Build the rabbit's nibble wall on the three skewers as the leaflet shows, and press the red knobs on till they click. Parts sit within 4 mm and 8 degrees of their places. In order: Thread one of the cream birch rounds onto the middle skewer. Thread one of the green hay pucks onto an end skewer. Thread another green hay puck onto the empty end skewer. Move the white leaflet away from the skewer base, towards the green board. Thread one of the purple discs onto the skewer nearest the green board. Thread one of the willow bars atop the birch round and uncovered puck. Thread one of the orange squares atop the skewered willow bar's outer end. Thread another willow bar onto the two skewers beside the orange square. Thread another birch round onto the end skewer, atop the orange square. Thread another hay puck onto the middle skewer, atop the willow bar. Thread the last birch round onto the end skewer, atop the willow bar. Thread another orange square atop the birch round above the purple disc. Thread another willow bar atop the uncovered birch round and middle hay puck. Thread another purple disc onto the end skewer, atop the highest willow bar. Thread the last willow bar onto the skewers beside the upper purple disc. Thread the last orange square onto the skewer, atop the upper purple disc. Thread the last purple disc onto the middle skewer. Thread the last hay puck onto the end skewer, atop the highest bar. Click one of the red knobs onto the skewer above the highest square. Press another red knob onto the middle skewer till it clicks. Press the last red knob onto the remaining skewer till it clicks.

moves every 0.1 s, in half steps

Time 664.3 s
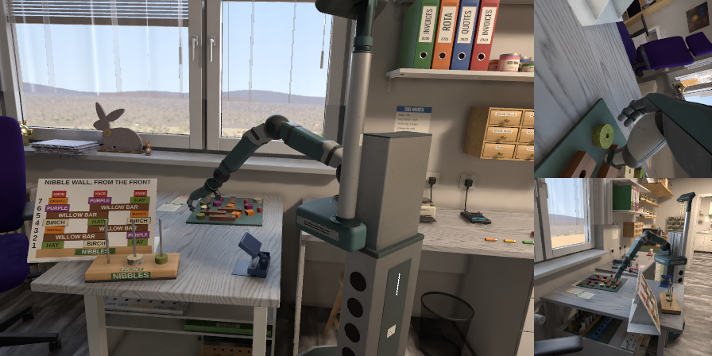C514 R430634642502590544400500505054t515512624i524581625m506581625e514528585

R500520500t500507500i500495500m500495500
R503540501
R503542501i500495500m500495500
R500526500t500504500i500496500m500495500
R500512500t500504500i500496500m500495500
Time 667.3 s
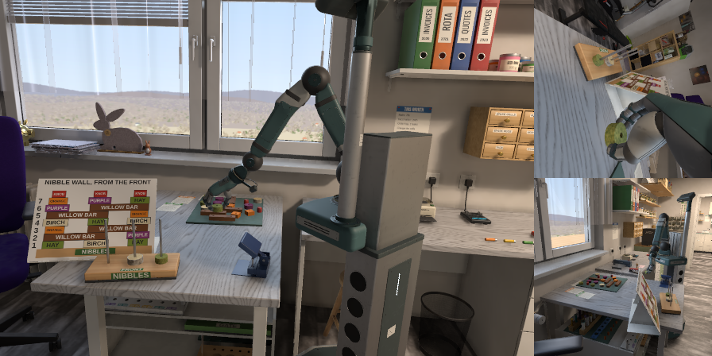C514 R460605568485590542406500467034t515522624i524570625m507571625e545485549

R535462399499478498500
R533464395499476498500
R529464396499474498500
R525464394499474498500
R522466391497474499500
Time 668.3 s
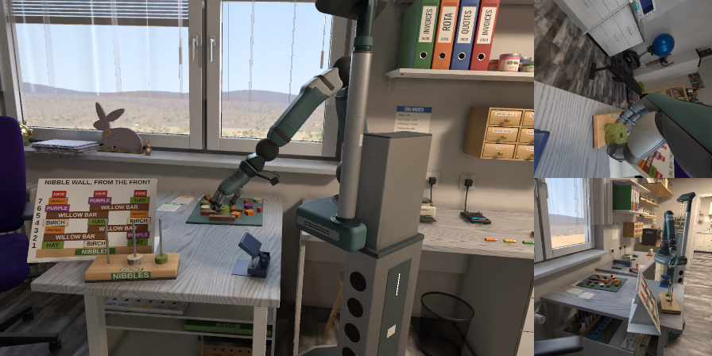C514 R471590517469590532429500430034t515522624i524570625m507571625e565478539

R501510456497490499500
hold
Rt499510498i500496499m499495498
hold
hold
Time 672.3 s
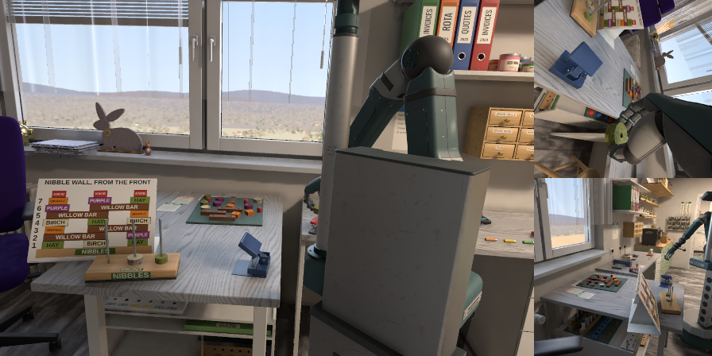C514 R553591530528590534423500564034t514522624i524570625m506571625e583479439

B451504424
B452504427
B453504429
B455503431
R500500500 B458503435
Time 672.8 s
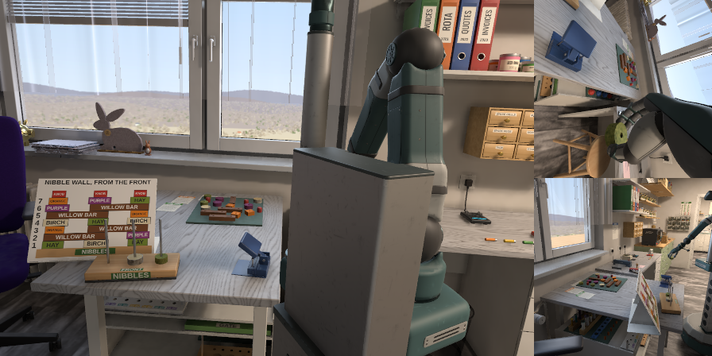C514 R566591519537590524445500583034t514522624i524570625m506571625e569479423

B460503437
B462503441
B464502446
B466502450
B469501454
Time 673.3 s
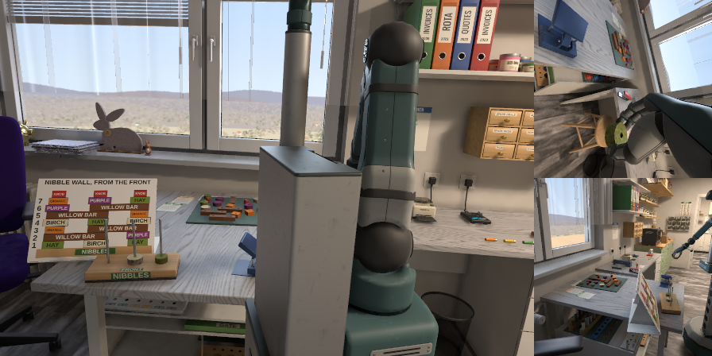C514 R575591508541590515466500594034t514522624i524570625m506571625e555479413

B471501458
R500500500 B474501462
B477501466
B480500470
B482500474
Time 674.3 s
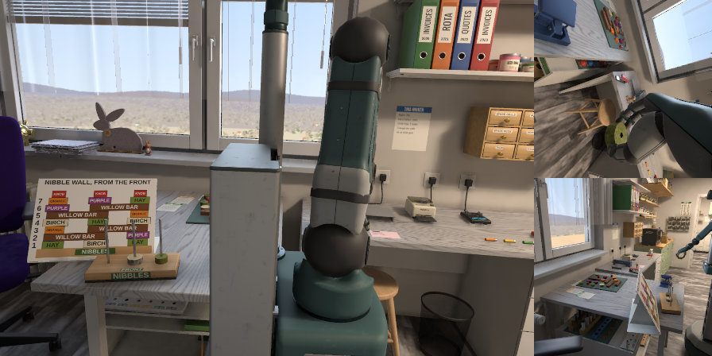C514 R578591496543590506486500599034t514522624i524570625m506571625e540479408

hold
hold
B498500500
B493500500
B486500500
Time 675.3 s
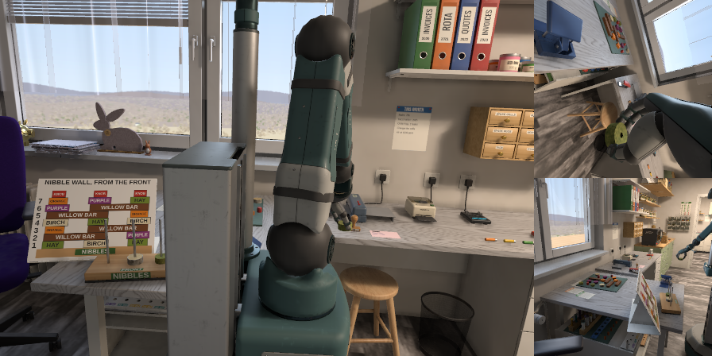C514 R564591496543590506487500599034t514522624i524570625m506571625e522479408

B441499499
B436499498
B432500496
B429500495
B427500495
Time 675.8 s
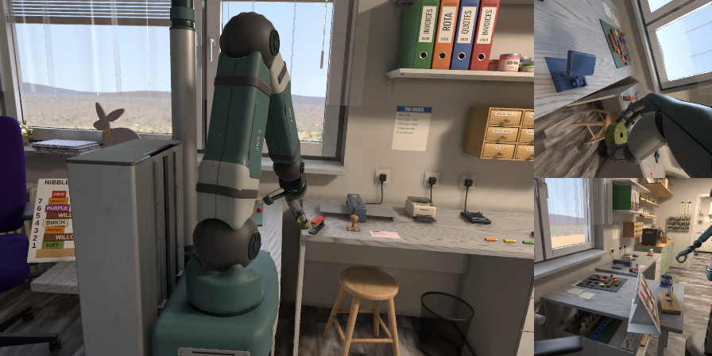C514 R530591497543590505488500599034t514522624i524570625m506571625e489479410

B426500495
B426500494
B426500494
B427500495
B430500495
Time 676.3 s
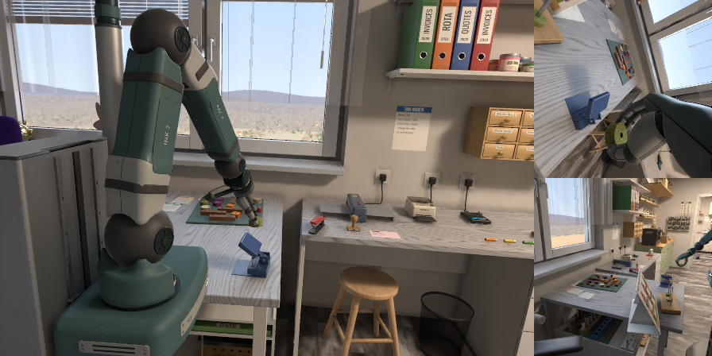C514 R493591498544590504490500600034t514522624i524570625m506571625e451479411

Rt502510498i499494499 B434500495
B439500495
B444500495
B450500496
B457500497
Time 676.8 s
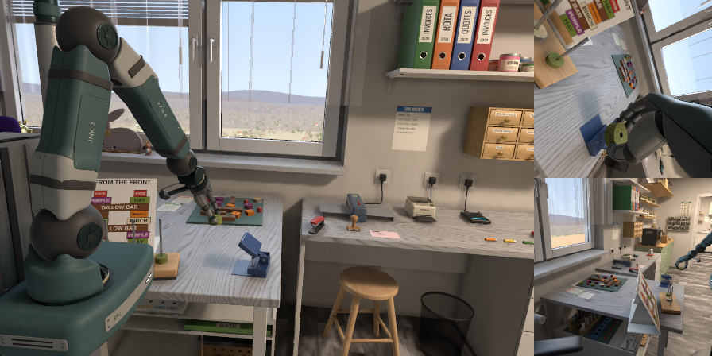C514 R463591499544590504492500600034t515521624i524570625m506571625e420479413

B465500497
B473500498
B480500499
B489500499
Rt500511498m501496499
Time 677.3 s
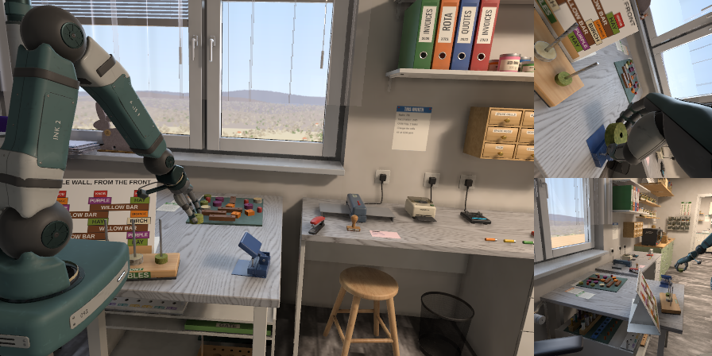C514 R451591500544590504492500600034t515521624i524570625m506571625e407479414

hold
hold
hold
B500500501
B500500506
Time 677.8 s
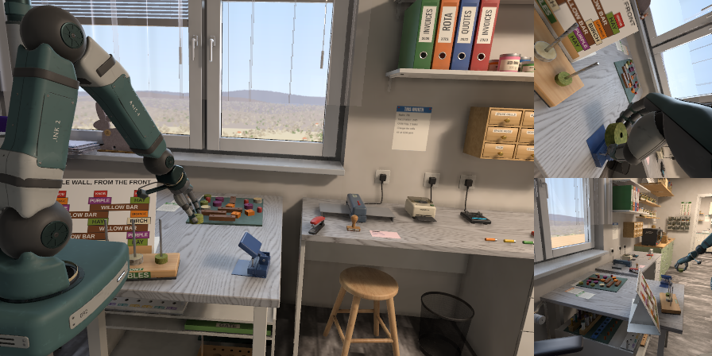C514 R451591500544590503492500600034t514522624i524570625m507572625e407479414

B500500517
B500500531
B500500545
R498500501 B500500556
B500500565
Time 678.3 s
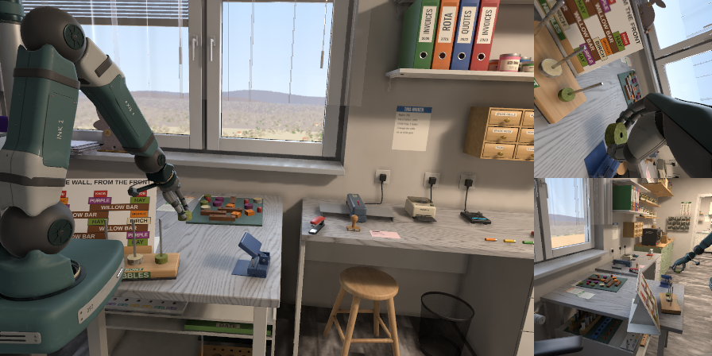C514 R438591507543590509480500598034t514522624i524570625m507572625e405479417

B500500572
B500500577
B500500580
B500500579
B500500576
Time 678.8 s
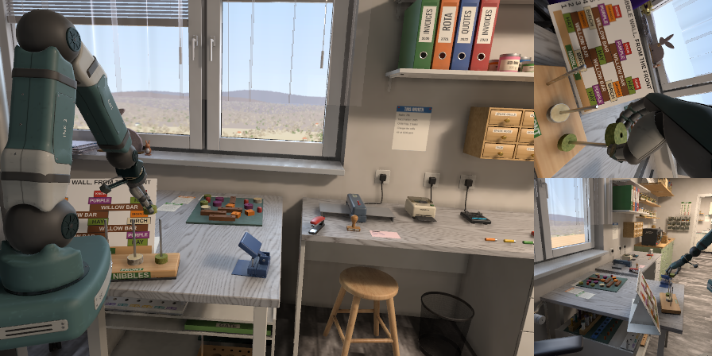C514 R407591518539590520454500589034t514522624i524570625m507572625e400479422

B500500570
B500500562
B500500552
B500500541
B500500528
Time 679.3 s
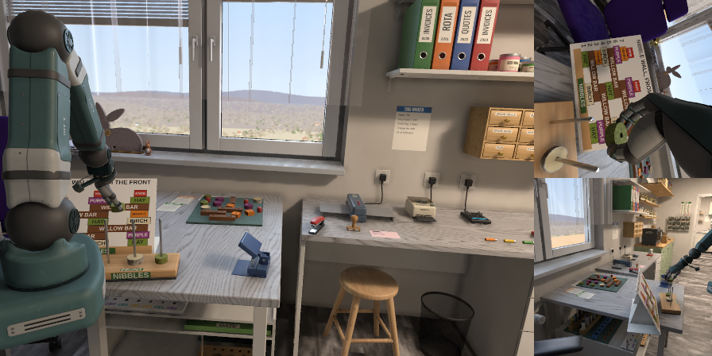C514 R382591520534590528437500577034t514522624i524570625m507572625e395479425

B500500514
R502500499
hold
hold
hold
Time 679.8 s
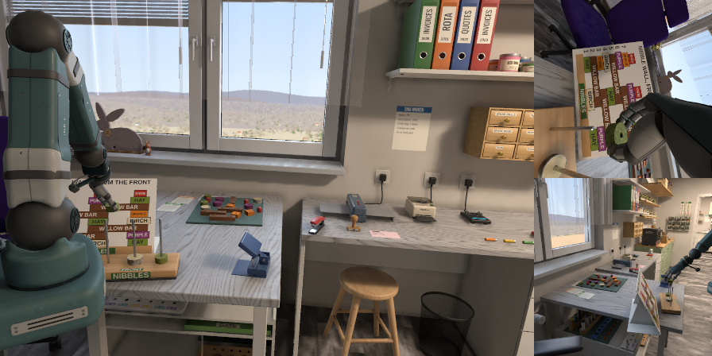C514 R379591520533590529435500576034t514522624i524570625m507572625e395479425

R496494491500498500500
R491492480500496500500
R486502468500494500500
R484516465500494500500
R487520477
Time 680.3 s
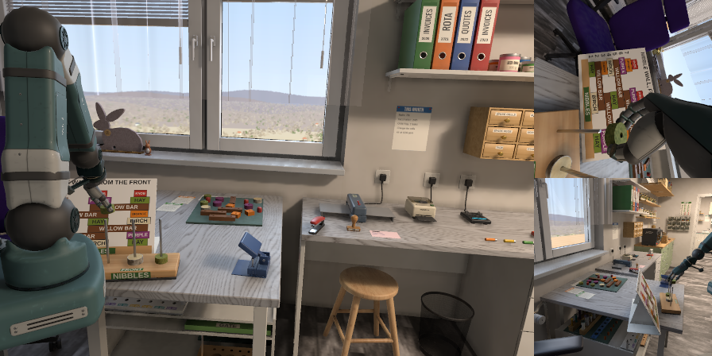C514 R377592515532590530432500574034t514522624i524570625m507572625e395478422

R493516490
R497510495
R498504497500498500500
hold
hold
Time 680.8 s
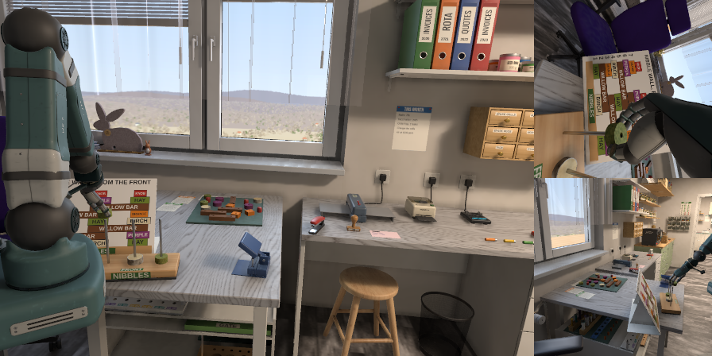C514 R376594513532590530431500573034t514522624i524570625m507572625e394478422

hold
R498506508496506505500
R498512511492512510500
R498514508
R499510503498504504500
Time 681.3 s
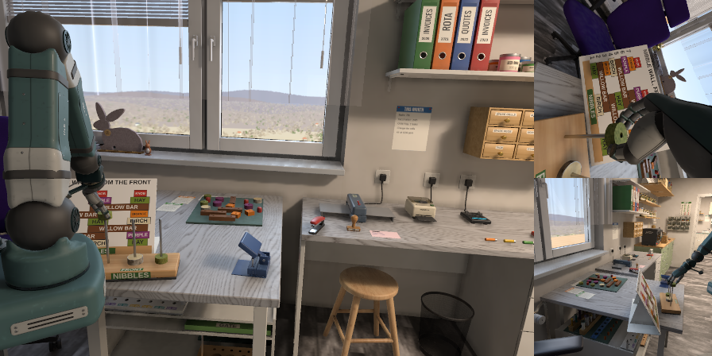C514 R375596514530592526436500577034t514522624i524570625m507572625e394479426

R500510500
R500512500
R500514500
R500512500t502511498m499495499
R500508500i500495499
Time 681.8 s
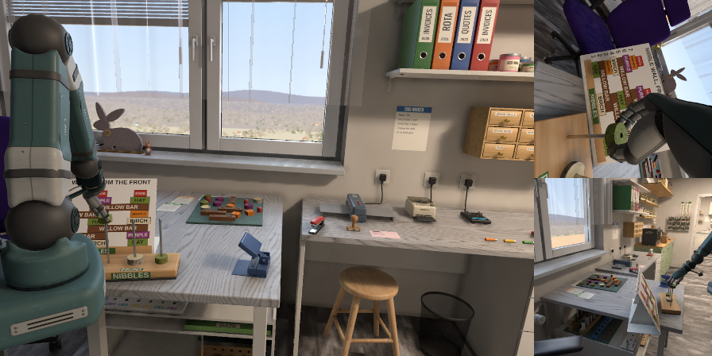C514 R375599514529592525436499577034t514521624i524570625m506571625e393480429

hold
hold
hold
R500514500502498499500
R500532500502496496500
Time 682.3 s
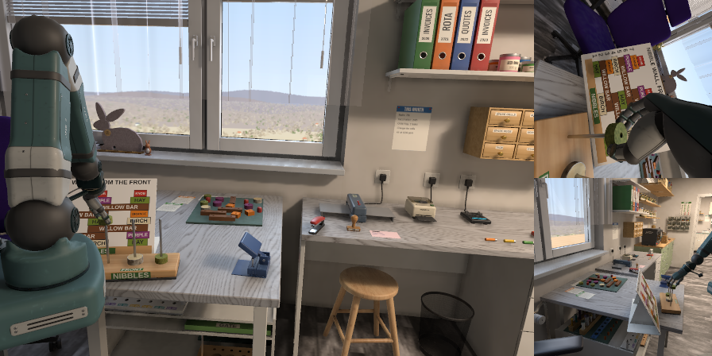C514 R376601514530592526435499576034t515521624i524570625m506571625e393480430

R500554500502496496500
R500570500
R499580498
R499580498
R500578500
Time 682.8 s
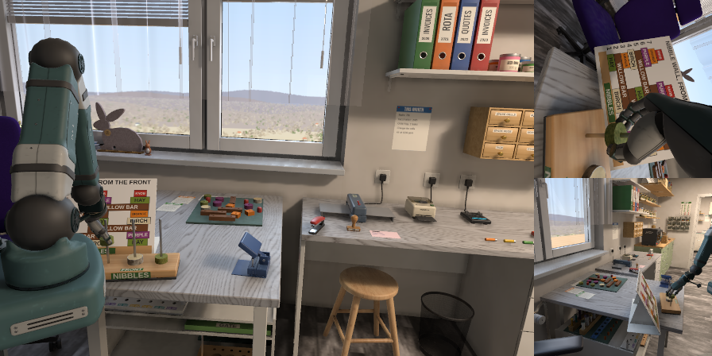C514 R376620514531591527434500575034t515521624i525570625m506571625e389487447

R500576500
R499566498
R499552498
R499536498
R500524500
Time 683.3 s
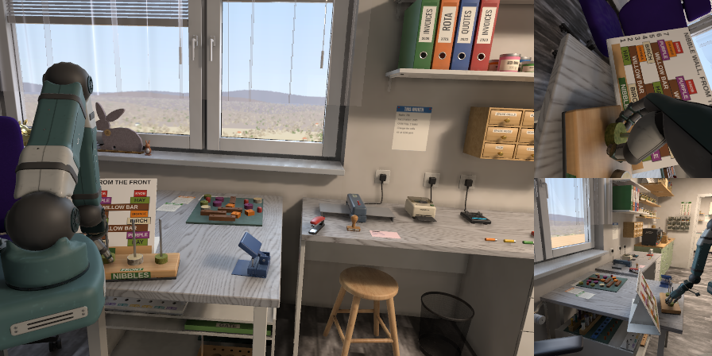C514 R376634514531591527434500575034t515521624i525570625m506571625e385498462

R500514500
R500508500
hold
hold
Rt500508499i499496499m500497499
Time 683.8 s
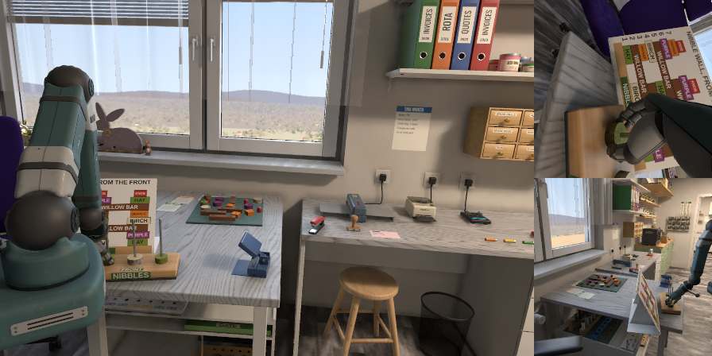C514 R376636514530591527434499575034t515521624i525570625m506571625e385500464

R500498500t500503500i500499500m500499500
Rt500499500i500501500m500501500
R500496500t500497500i500503500m500503500
R500490500t500495500i500505500m500505500
R500482500t500492500i500509500m500508500
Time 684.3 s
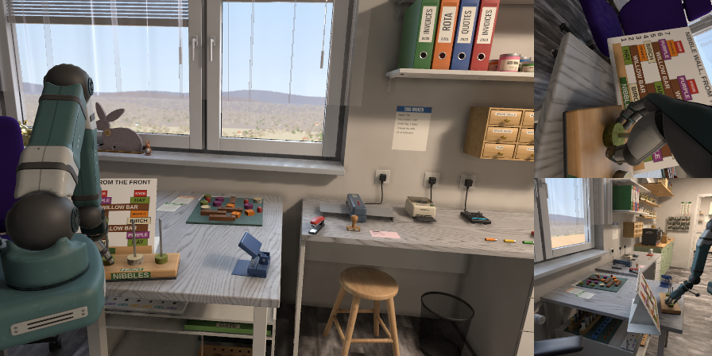C514 R376634515531591527434499575043t515517624i525574625m506575625e385499463

R499466498t500495500
R499450498i499504500
R500424500500500500500m501501500
R499404503
R496392512497502499500
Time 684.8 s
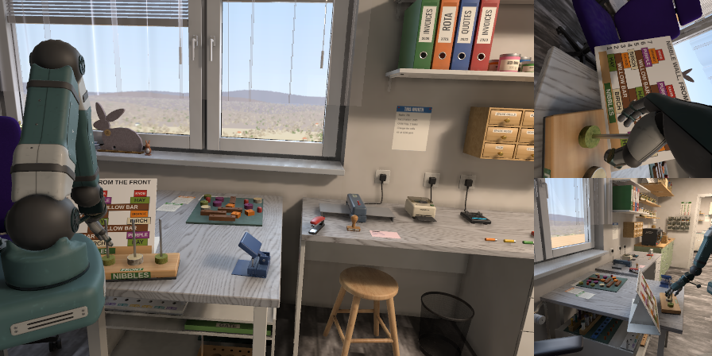C514 R375616515530591527434499575052t515513624i524580625m507580625e388488448

R492394520494502502500
R486396533489504502500
R481400544488506503500
R476408557483508504500
R473416567482510505500
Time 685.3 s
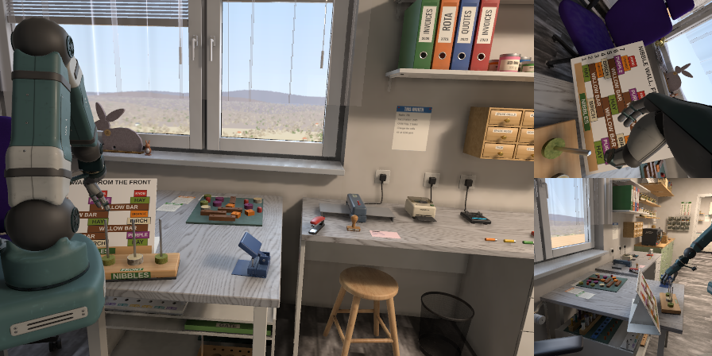C514 R370591525529594516438506578052t515513624i524580625m507580625e392481432

R468424575480512506500
R463432581478516507500
R461442585477520508500
R460452587478524510500
R461460585480526509500
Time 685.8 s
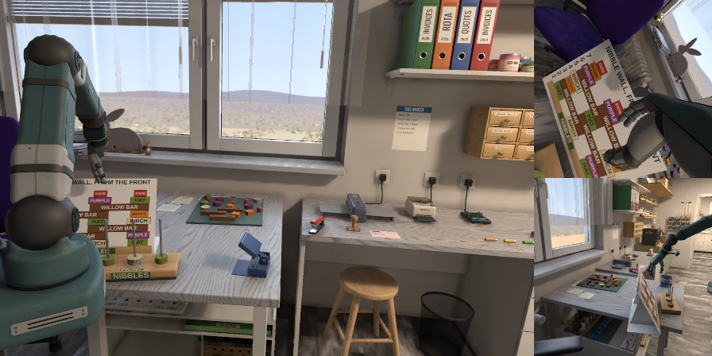C514 R361575546522597492451518585052t515513624i524580625m507580625e388486445

R462468579481528511500
R464476575482530510500
R469484569485530510500
R472488562488532511500
R473492557490534510500
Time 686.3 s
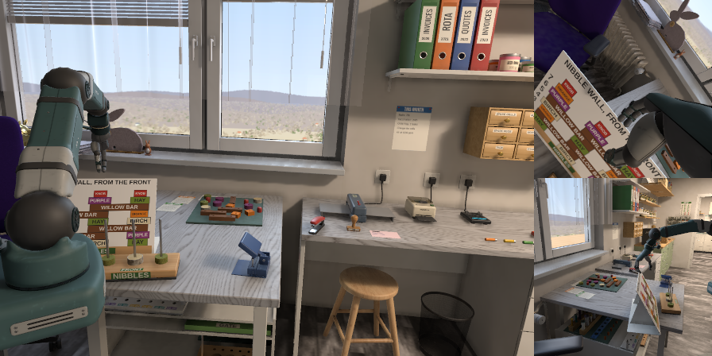C514 R352570563508596473474529592052t515513624i524580625m507580625e382501465

R475496553490534510500
R478502549491532508500
R483506538494528509500
R486508526497522507500
R491508516498514504500
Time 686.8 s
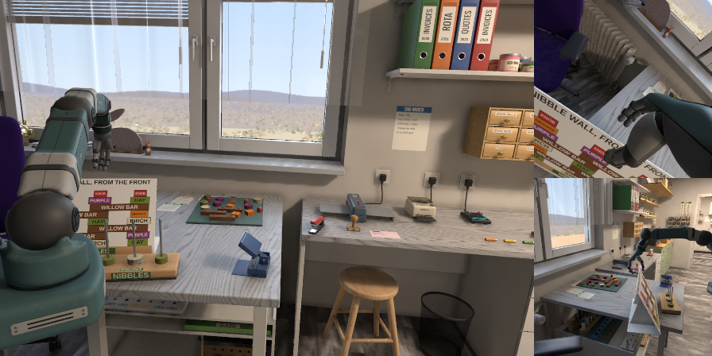C514 R346571573494594466495534594052t515513624i524580625m507580625e379517477

R495508511498508501500
R499506506
hold
R500500500
hold
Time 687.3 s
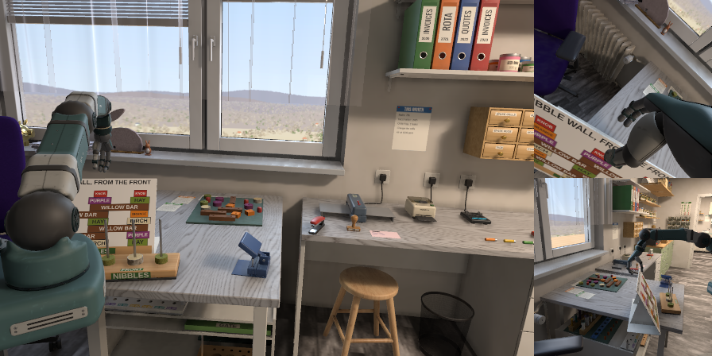C514 R346572574493594465496534594052t515513624i524580625m507580625e378520479

R500500500500500500500
hold
hold
hold
R501514494502496499500t501506500i500495500m500495500
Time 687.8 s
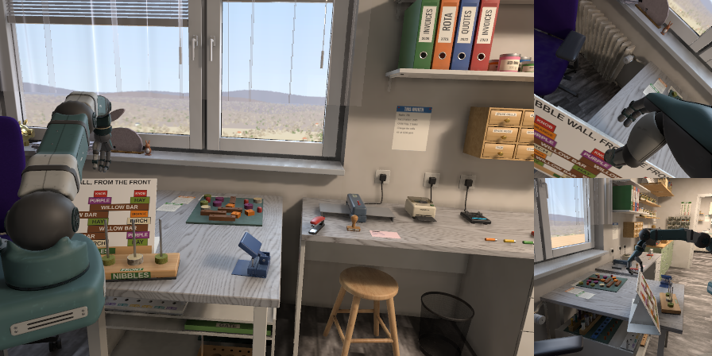C514 R346572574493594465496534594052t515513624i524580625m507580625e378520479

R500530490501492497500
R502540484501488497500i500495500m500495500
R502544484499486496500t500504500i500495500m500495500
R502538484501488497500t500504500i500496500m500495500
R501530487501490497500t500504500i500496500m500495500
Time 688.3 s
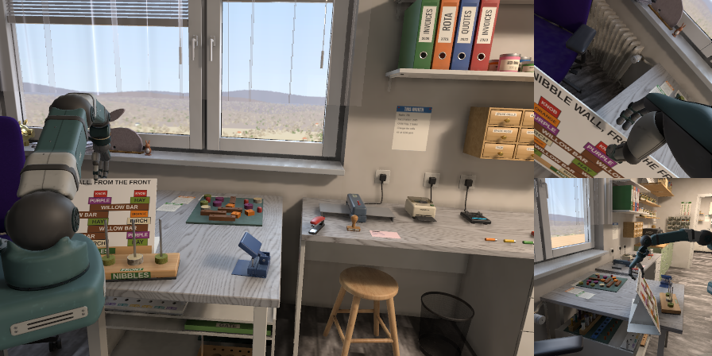C514 R346582570499594465488534593036t515521624i524572625m507571625e378516477

R500518493t500504500i500496500m500495500
R499510496500496500500t500504500i500496500m500495500
Rt500505500i500496500m500495500
Rt500505500i500496500m500495500
R500500500500500500500t500505500i500496500m500495500
